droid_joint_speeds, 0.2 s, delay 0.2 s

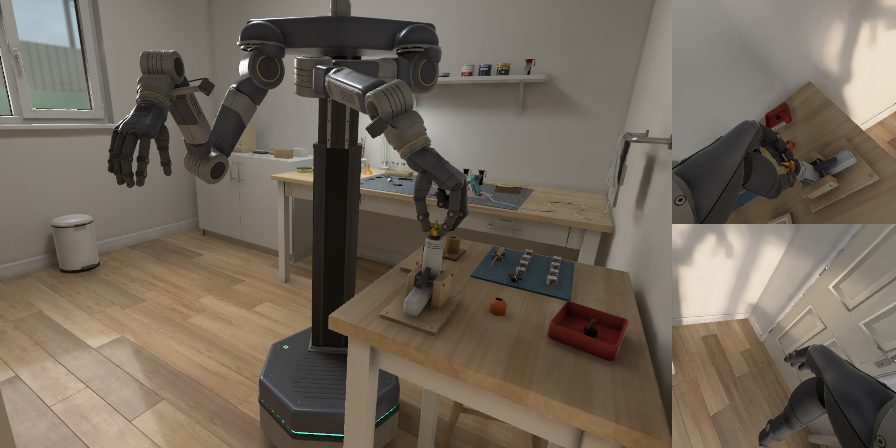R joints 57 36 -37 110 32 -98 -2, 473 -339 212, 0 0 -100, 100 0 0, 96, tips 15 -12 123, 21 106 124, 4 106 125, -13 107 122, -28 104 102. L joints -57 84 102 86 -110 -47 42, 540 201 150, -1 1 -100, -50 -87 0, 13, tips 15 -30 125, 24 -60 125, 6 -58 125, -10 -40 66, -21 -39 60. Torso joints 627. Base. Camera 1178 45 335, -96 -3 -28, -4 100 3

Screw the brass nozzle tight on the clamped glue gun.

[0.01, -0.05, -0.02, 0.00, -0.03, 0.04, -0.02, 0.00, 0.000, 0.000, 0.000, 0.000, 0.000, 0.000, 0.000, 0.000, 0.000, 0.000, 0.000, 0.000, 0.000, 0.000, 0.000, 0.02, 0.24, 0.35, 0.32, 0.50, 0.67, -1.24, 1.00, 0.006, -0.045, -0.015, -0.002, 0.023, -0.007, 0.001, 0.017, -0.013, 0.000, 0.003, -0.011, -0.001, 0.000, -0.013, 0.015, 0.000, 0.000, 0.00]
